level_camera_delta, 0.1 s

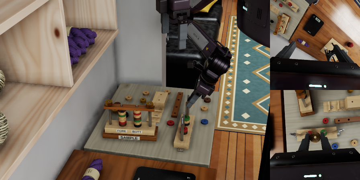R 190 851 1345, -48 87 13, 25 -1 97, 30. L 90 428 1021, 0 100 0, 31 0 -95, 110. Base. Camera 1014, -2 50 86, 100 4 0

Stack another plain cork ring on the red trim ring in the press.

R478501479499499501470 L500500501500500500500 B500500500
